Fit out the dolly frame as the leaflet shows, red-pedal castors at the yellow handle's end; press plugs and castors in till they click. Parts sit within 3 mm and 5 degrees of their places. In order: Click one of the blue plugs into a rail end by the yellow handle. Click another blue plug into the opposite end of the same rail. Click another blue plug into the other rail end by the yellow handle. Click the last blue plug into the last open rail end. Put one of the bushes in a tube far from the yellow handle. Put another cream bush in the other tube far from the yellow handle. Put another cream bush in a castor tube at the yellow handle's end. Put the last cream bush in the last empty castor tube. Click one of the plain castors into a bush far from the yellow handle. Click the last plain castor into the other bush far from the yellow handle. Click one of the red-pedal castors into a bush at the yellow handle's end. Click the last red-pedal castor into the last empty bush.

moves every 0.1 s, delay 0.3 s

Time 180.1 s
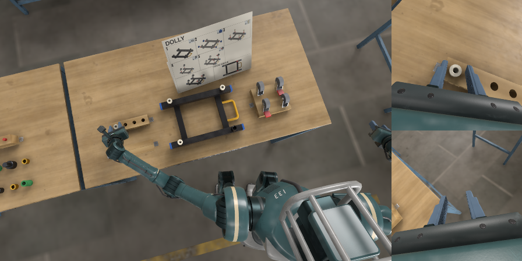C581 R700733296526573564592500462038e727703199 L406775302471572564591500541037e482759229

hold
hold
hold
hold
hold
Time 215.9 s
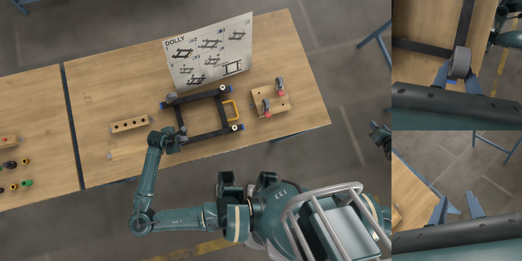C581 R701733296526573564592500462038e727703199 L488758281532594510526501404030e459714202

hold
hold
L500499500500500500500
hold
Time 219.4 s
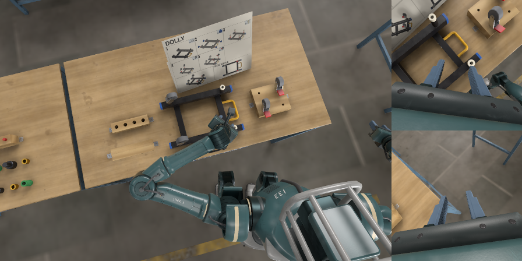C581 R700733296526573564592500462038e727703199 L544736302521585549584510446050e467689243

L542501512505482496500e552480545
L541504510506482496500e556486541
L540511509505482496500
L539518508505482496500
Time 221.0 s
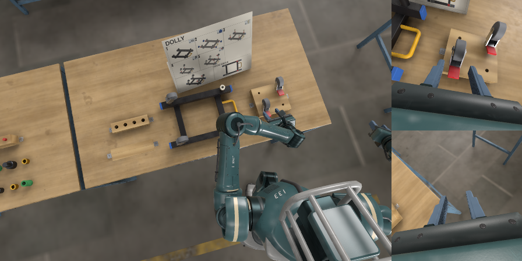C581 R700733296526573564592500462038e727703199 L595761318481570569596500527050e537692287

L497513511
L496518515
L496517516
L497514514
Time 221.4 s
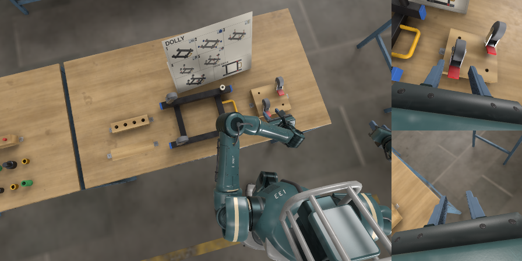C581 R700733296526573564592500462038e727703199 L594763319482570569597500526050e536694287

L497512512
L498509508
L499504504
hold
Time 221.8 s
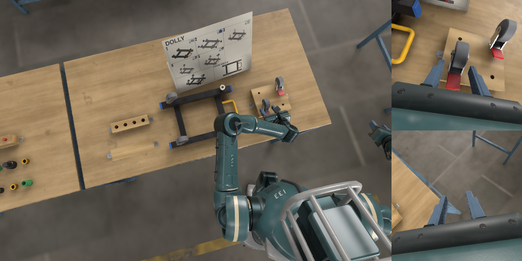C581 R700733296526573564592500462038e727703199 L593769325482570569597500526050e535698288

hold
L500500499500501500460
L500500500500500500460
L500500500500500500460
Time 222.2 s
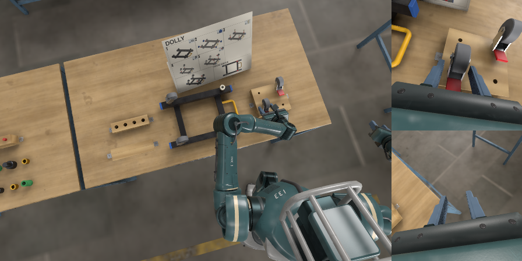C581 R700733296526573564592500462038e727703199 L592771327482570569597500526050e535699288

L500500500499500500461
hold
hold
hold
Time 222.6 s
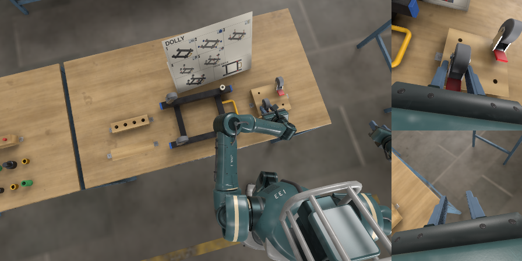C581 R700733296526573564592500462038e727703199 L592771327482570569597500525031e535699288

L500492500
L500480500
L498469503501503500500
L495465508501506500500
L491466516500511500500e473477494
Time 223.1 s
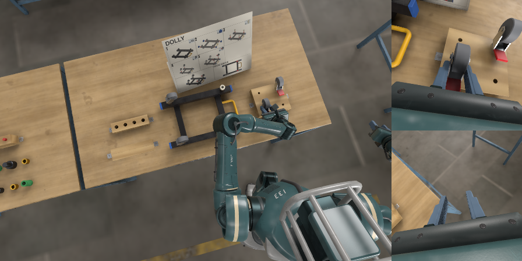C581 R700733296526573564592500462038e727703199 L592769327482570569597500525030e534697288

L487468522500516500500e463477491
L484470523500519500500e458480488
L484474521500520500500
L484478520500520500500
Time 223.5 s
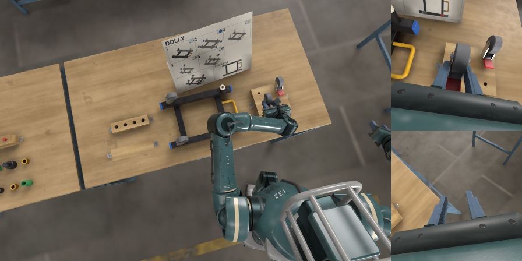C581 R700733296526573564592500462038e727703199 L589755332491570570599500513030e523687285

L484484519501519500500
L484489517501519500500
L484495514500519500500
L482498513500520501500e474501487
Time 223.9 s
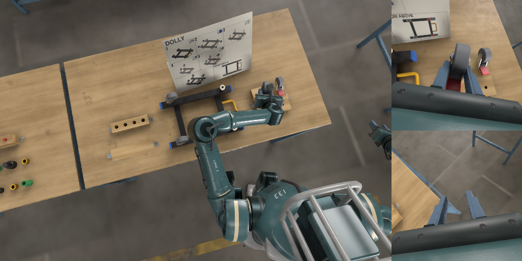C581 R700733296526573564592500462038e727703199 L582745341512571570599499484030e506683279

L481500511500520501500e477501487
L481499509500520500500
L481500507500519500500
L479500506500520500500
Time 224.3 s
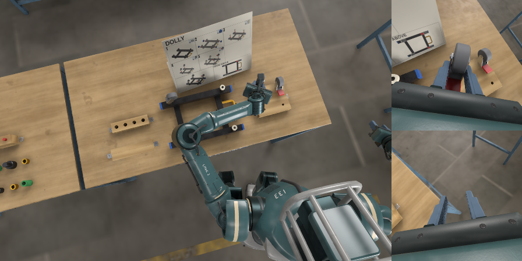C581 R700733296526573564592500462038e727703199 L575743347531570564590500457030e495684273

L478500505500520500500
L476500503500520500500
L475501501501520501500
L474503500501520500500
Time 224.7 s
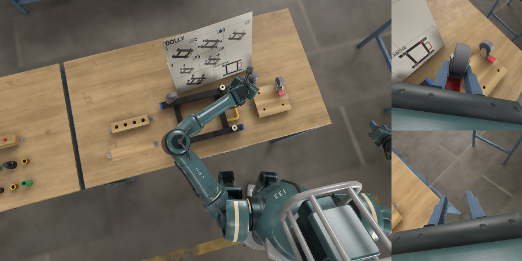C581 R700733296526573564592500462038e727703199 L566743350548570553575499433030e487690269

L473504500500520500500
L471505499500520500500
L471505498501520500500
L474505497501517500500
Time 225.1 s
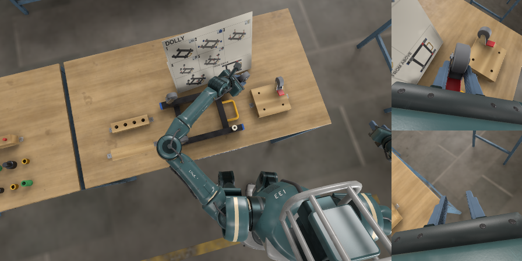C581 R700733296526573564592500462038e727703199 L556743350559570540556500417030e482697266

L480503498500512500500
L488502499500507500500
hold
hold
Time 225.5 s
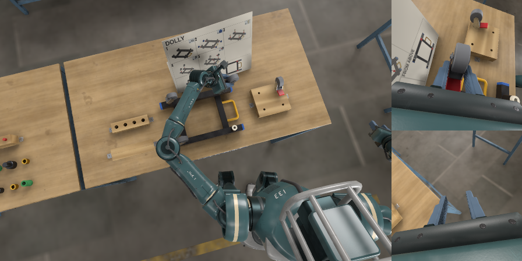C581 R700733296526573564592500462038e727703199 L543746349568570521529500404030e482705267

hold
hold
L499505501
L497509502501500500500
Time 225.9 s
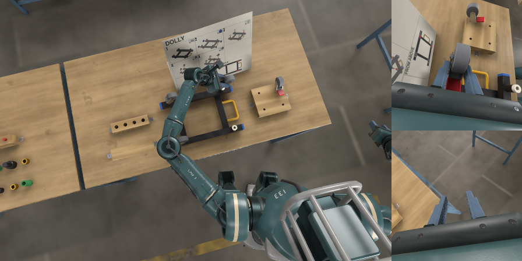C581 R700733296526573564592500462038e727703199 L541746349569570518525500403030e482705267

L498511502
L499509501
L500507500
L500506500500499499500
L500504500
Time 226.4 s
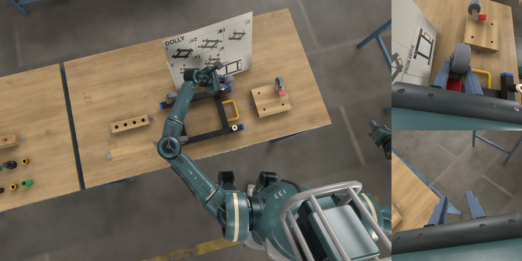C581 R700733296526573564592500462038e727703199 L540750350569570518525500403030e482707267

hold
hold
L500504500
L500508500
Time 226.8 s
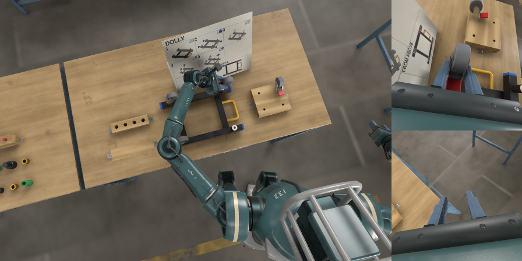C581 R700733296526573564592500462038e727703199 L540752350569570519526500404030e482708267

L500511500
L500510500
L500510499
L500510499
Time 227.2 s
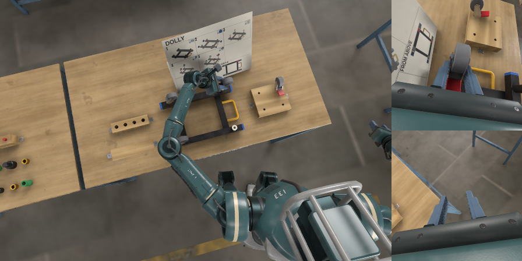C581 R700733296526573564592500462038e727703199 L540755350569570519526500403030e482709267

L499513498
L499518497
L499522497
L499526496
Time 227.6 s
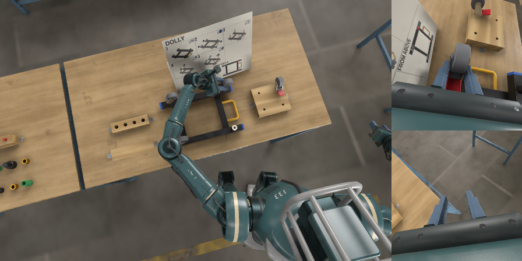C581 R700733296526572564592500462038e727703199 L540757350570569520526501404030e482711267

L499527496
L499529496
hold
L499527496
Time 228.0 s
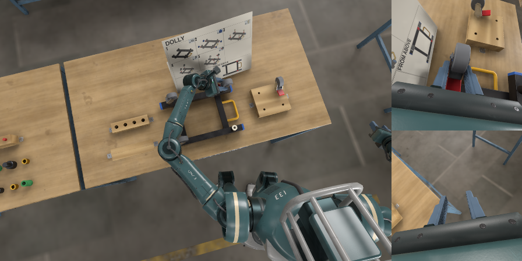C581 R701733295526572564592500462038e727703199 L540757349571568521527502404030e482711267

L499520497
L500512499
L500504500
L500498501e503491504
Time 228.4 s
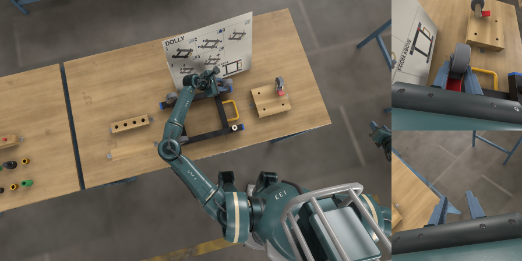C581 R701733295526572564592500462038e727703199 L540757349571567521527502404030e482712266

L500496501e503491504
hold
hold
hold
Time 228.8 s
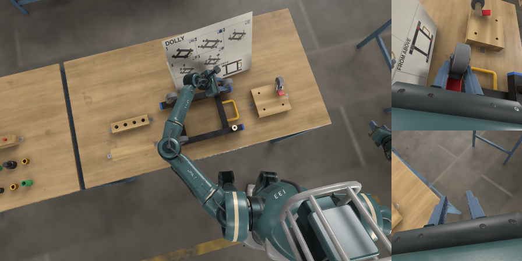C581 R700733296526573564592500462038e727704199 L540757349570569520527501404030e482710267

L500499500500500500500
hold
hold
hold
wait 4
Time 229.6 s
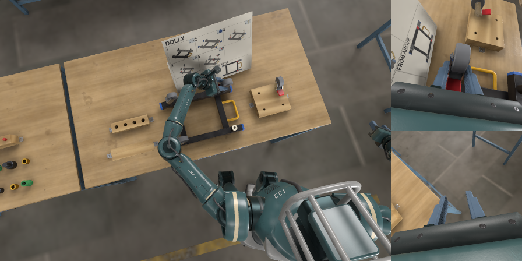C581 R700733296526573564592500462038e727704199 L540757349570569520526501404030e482710267

L500500500500500500520
hold
hold
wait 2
L493494498499500501500
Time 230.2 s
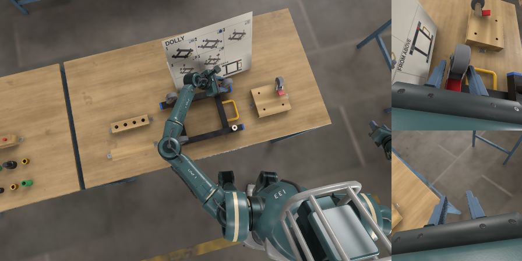C581 R700733296526573564592500462038e727704199 L540757350570569520527501404050e482710267

L482482495
L476469494
L476461493
L491460497500498500500
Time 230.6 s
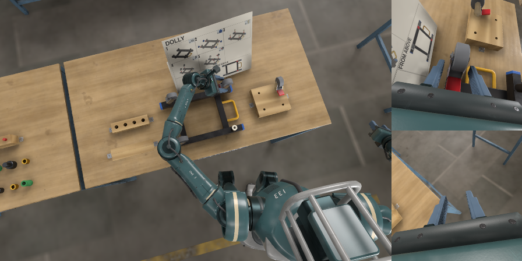C581 R700733296526573564592500462038e727704199 L538755349569569519526500404050e482709267

L512462502500493500500
L532474506500487500500
L543489508500483500500
L546498508500481500500e508483506
